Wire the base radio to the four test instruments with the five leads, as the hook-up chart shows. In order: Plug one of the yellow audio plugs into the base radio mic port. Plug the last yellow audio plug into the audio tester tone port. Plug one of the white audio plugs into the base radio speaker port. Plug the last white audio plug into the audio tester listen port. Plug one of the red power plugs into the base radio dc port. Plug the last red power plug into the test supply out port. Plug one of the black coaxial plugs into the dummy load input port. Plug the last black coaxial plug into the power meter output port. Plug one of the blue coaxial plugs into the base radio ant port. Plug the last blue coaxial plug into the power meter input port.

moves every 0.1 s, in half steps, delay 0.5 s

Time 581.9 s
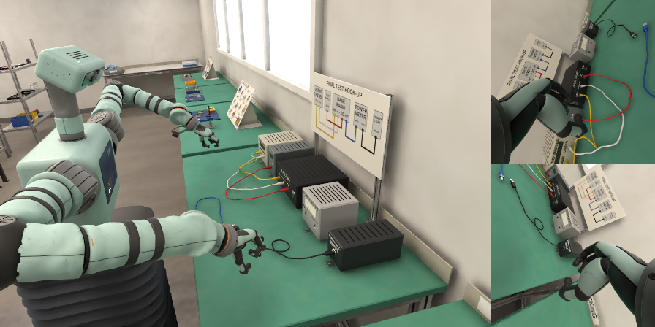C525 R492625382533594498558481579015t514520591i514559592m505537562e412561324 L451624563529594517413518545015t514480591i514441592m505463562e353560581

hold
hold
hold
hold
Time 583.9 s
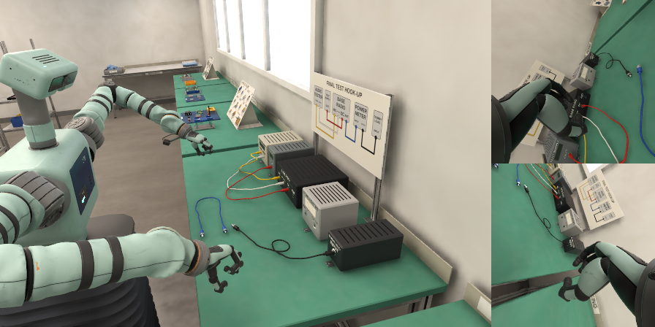C525 R484625375533594498558482579015t514520591i514559592m505537562e403560316 L457620534546589493426542553015t514480591i514441592m505463562e359559574

L560506440442452484500e589614469
L545534463448440499500e573628461
L527566481459434516500e557636449
L504592490469434531500e539636441
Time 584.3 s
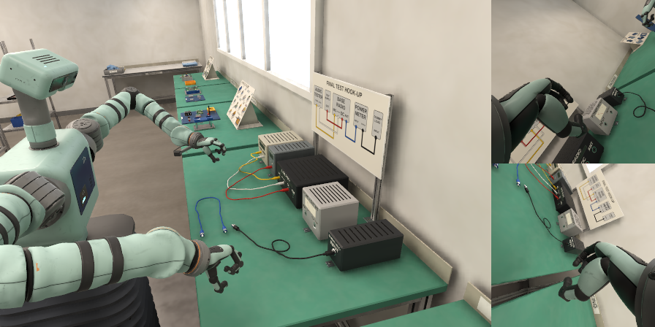C525 R484625375533594498558482579015t514520591i514559592m505537562e403561316 L475612506567565463442576529015t514480591i514441592m505463562e381570572

L481608490479440545500e522630435
L463610487485448553500e508620432
L450604483492460557500e498606434
L444590479496472555500
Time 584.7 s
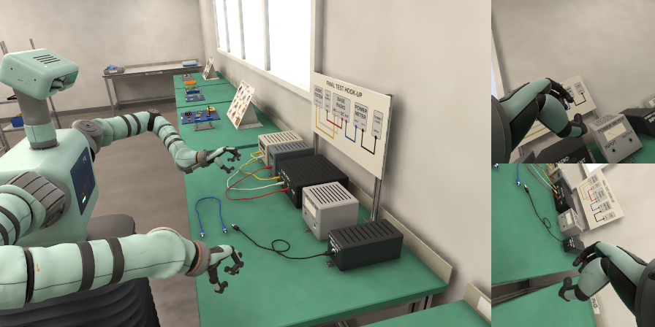C525 R484625375533594498558482579015t514520591i514559592m505537562e402561316 L486619497581551472442577475015t514480591i514441592m505463562e398596564

L446570478498482548500
L454550482498490539500
L467532487500494528500
L483516494501496514500
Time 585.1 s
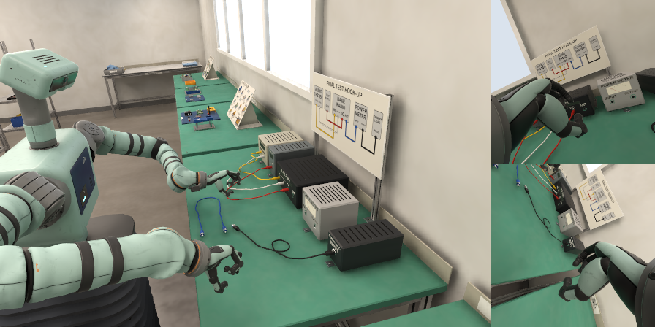C525 R484625375533594498558482579015t514520591i514559592m505537562e403561316 L479643495563577493434549443015t514480591i514441592m505463562e399621550

hold
L496498501
hold
hold
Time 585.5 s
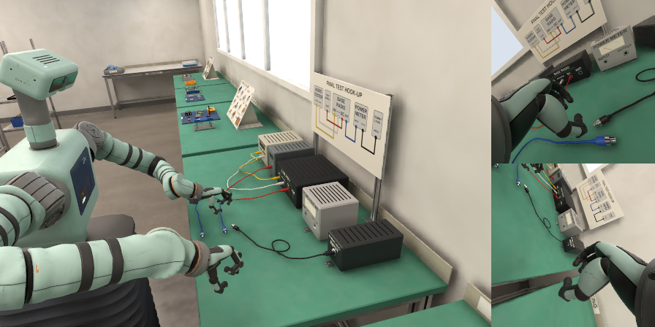C525 R484625375533594498558481579015t514520591i514559592m505537562e403561316 L469656491538592496428527436015t514480591i514441592m505463562e397632542

hold
hold
L497498503
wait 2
L504502500503500507500
L512508497507500517500
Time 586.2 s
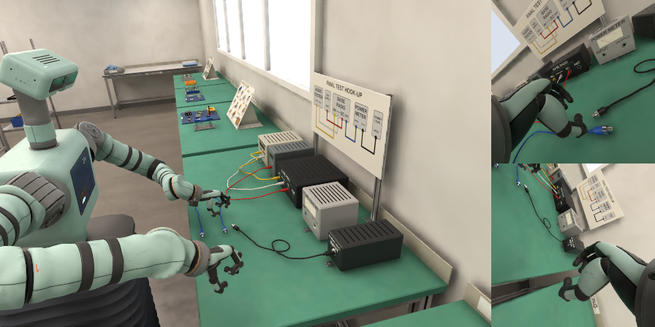C525 R484625375533594498558481579015t514520591i514559592m505537562e403561316 L468657491536593497428526436015t514480591i514441592m505463562e397633541

L516510496510500524500
L519512495511500528500
L525518492510498526500
L530524490510498524500
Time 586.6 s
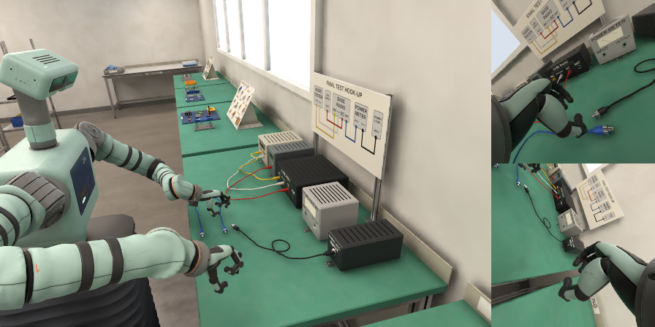C525 R484625375533594498558482579015t514520591i514559592m505537562e403561316 L469657491534594498427525436015t514480591i514441592m505463562e398633540

L529526491510498526500
L521524494511498528500
L514522497511500528500
L507522497512500525500
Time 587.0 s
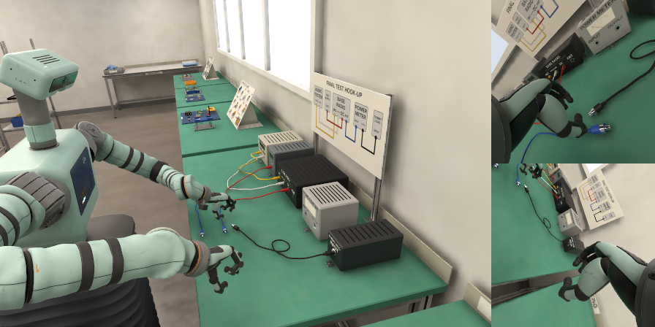C525 R484625375533594498558482579015t514520591i514559592m505537562e403561316 L473661490515599506424516437015t514480591i514441592m505463562e404633532

L504526499507500519500
L500528500504500509500
L498522501
L498514501
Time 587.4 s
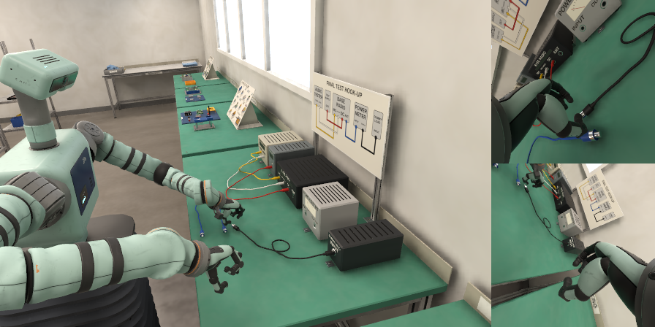C525 R484625375533594498558482579015t514520591i514559592m505537562e402561316 L478668488494599515422504437015t514480591i514441592m505463562e411631522

L497506503
L497500503
Le505492502
Lt500497500i500503500
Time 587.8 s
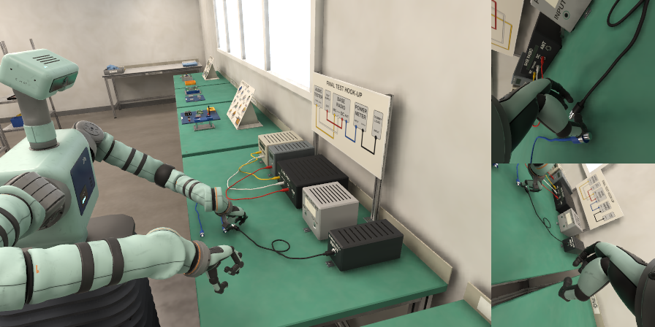C525 R484625375533594498558482579015t514520591i514559592m505537562e402561316 L478674488485597519422500437015t514480591i514441592m505463562e413630518

Lt501495500i501505500
hold
Li501505500
Li500505500
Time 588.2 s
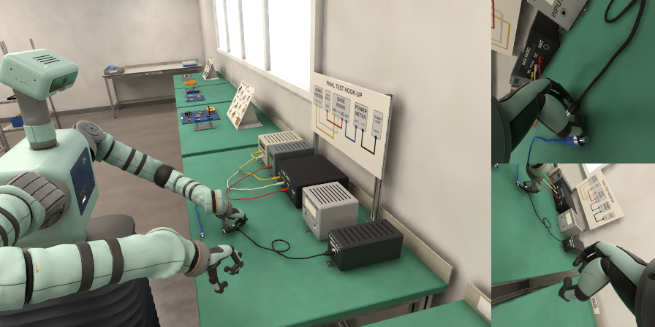C525 R484625375533594498558481579015t514520591i514559592m505537562e402561316 L478675488485597519422500437015t514480591i514441592m505463562e413630518

Lt500499500i500505500
Lt500498500i500505500
Lt500497500i501505500
Lt500499499i501502499
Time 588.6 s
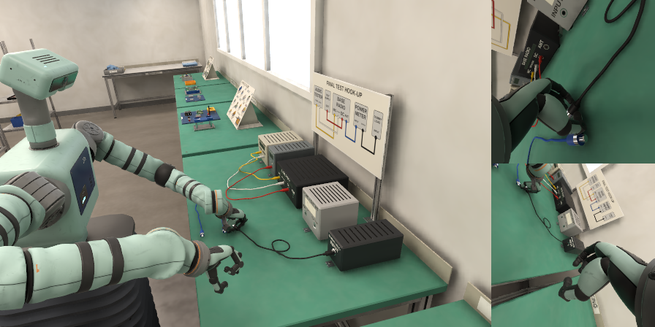C525 R484625375533594498558482579015t514520591i514559592m505537562e403561316 L478675488485597519422500437008t515476591i515446592m505463562e413629518

Lt500495497i501505497m500500498
Lt501491495i502509494m500500497
Lt501490495
Lt501489495i501510494m500500497
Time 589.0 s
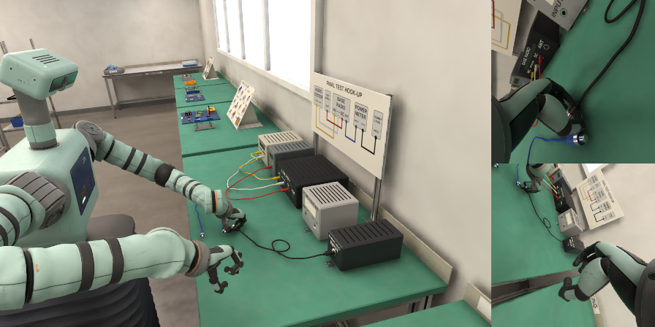C525 R484625375533594498558481579015t514520591i514559592m505537562e403561316 L478675488485597519422500437005t515475591i515450592m505463562e413629518

Li501510495m500500497
hold
Lm500500497
hold
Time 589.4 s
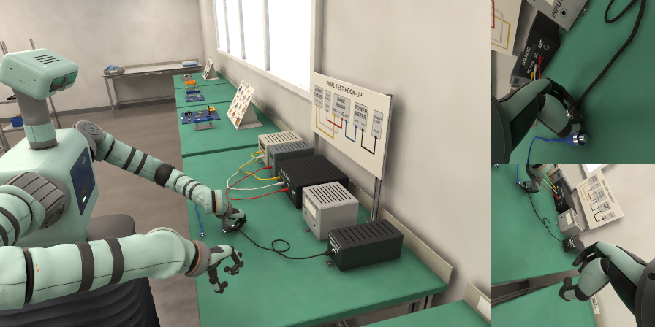C525 R484625375533594498558482579015t514520591i514559592m505537562e403561316 L478675488485597519422500437003t515473590i516451591m505463560e413629518

hold
L498486501499500496500t502490496m500500498
L496474501496500491500
L496472501493500481500
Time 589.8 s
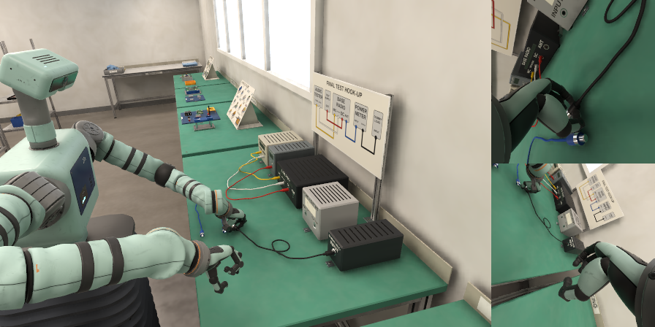C525 R484625375533594498558481579015t514520591i514559592m505537562e403561316 L478675488485597519422500437003t514473590i517451591m505463557e413629518

L496476501489500472500m500499499
L496478501485500467500
L496480501485500467500
L496480501487500467500
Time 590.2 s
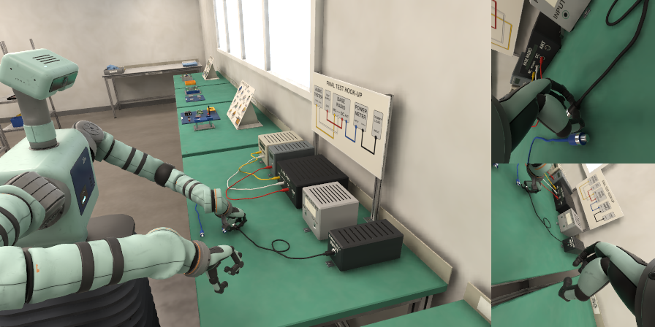C525 R484625375533594498558481579015t514520591i514559592m505537562e403561316 L479673488488598517422502437003t514473590i517451592m505463554e413630520

L497478503487500467500
L497474503486500471500e485496532
L496468501491500478500e492494523
L498464501499500498500e506494500
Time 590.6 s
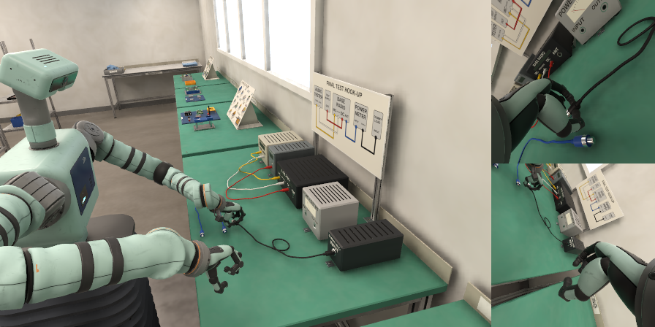C525 R484625375533594498558481579015t514520591i514559592m505537562e403561316 L479668488511599507424513436003t515473590i517451592m505462553e408631527

L498462501508500520500e520492479
L500464500510500526500e524492473
L500470500508500520500e519494477
L498482501504500511500
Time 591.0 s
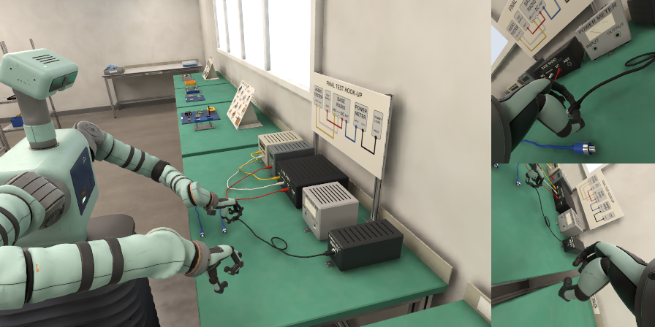C525 R484625375533594498558481579015t514520591i514559592m505537562e403561316 L479663488532595499428523435003t515473590i517451592m505462553e404631534

L496492501
hold
hold
Lt503490496i501511494
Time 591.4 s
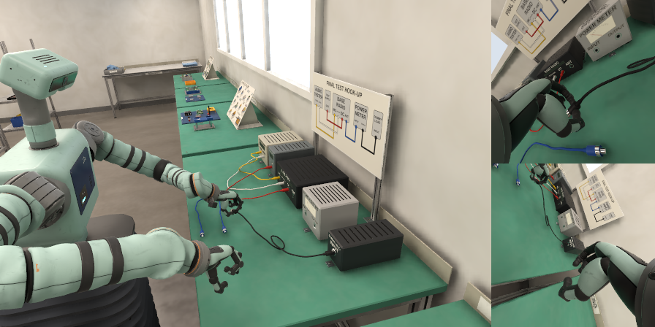C525 R484625375533594498558482579015t514520591i514559592m505537562e403561316 L479656488517598504425516436003t515473590i517451592m505462553e408630529

hold
B501501498
B508506491
B520513480
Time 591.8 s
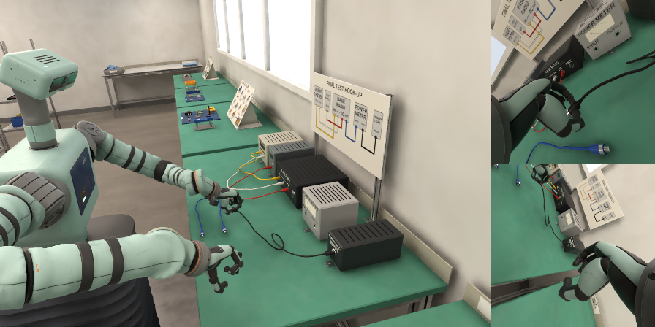C525 R484625375533594498558481579015t514520591i514559592m505537562e403561316 L479655488516599505425515436003t515473590i517451592m505462553e409630529

L503500507500500500500 B532521468
B542527458
B548530453
B549530451
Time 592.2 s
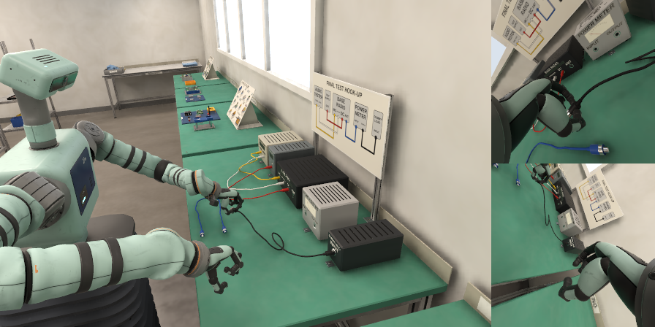C525 R484625374533594498559481578015t514520591i514559592m505537562e402561317 L480655487516599505424516437004t516473590i517452592m505462553e411630529

L499498498 B546529453
B540526459
B530519469
B519512481
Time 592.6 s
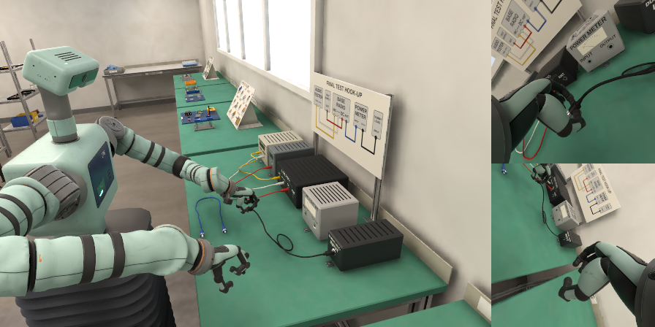C525 R490625375533594493568482571015t514520591i514559592m505537562e402560327 L500655487517599503417516446004t516473590i517452592m505462553e436630537

hold
hold
hold
hold
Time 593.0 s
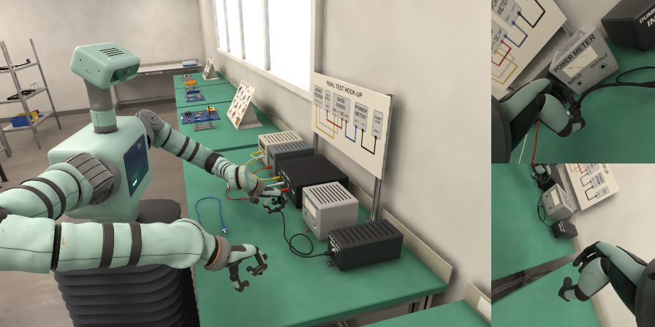C525 R497625374531594489577482562015t514520591i514559592m505537562e401561336 L520656484517599501411515457004t516473590i517452592m505462553e461630541

hold
hold
hold
hold
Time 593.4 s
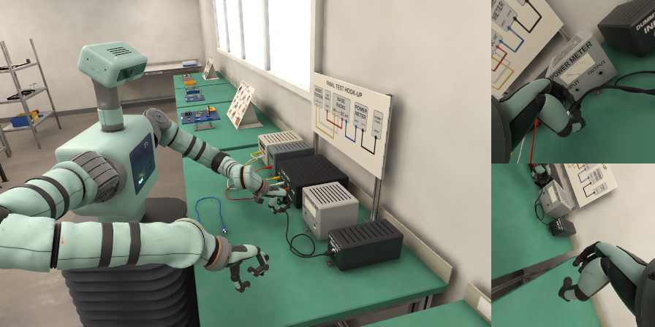C525 R496625372532594489577481561015t514520591i514559592m505537562e402561338 L521655483517599501411516458004t516473590i517452592m505462553e464630541

hold
hold
hold
hold
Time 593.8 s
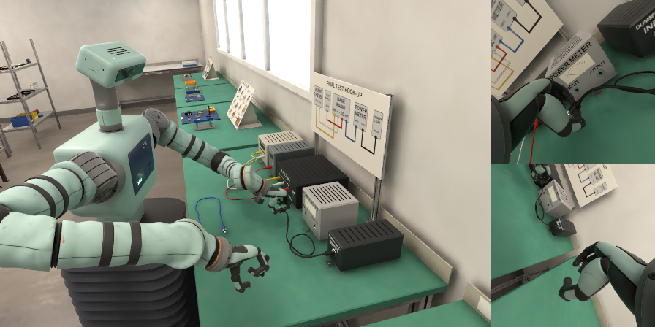C525 R497625373531594489577482561015t514520591i514559592m505537562e403561338 L522656483517599501411516458004t516473590i517452592m505462553e464630541

L498498501501508497500
L497498497505518496500
L496500495506526493500
L497500493508530493500
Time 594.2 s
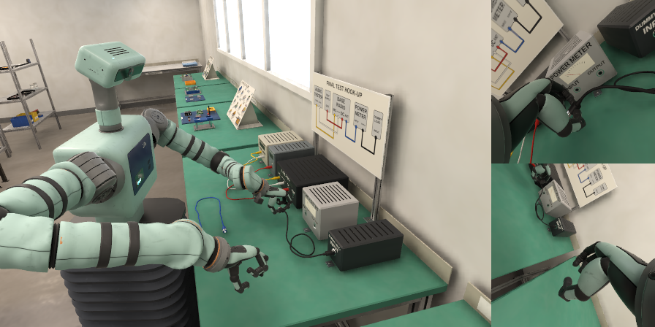C525 R496625373531594489577481561015t514520591i514559592m505537562e402561338 L521655483517599501411516458004t516473590i517452592m505462553e464630541

L496500491507532491500
L497500493504534490500
L497500493503534490500e508470538
L495500493501534491500e508468536
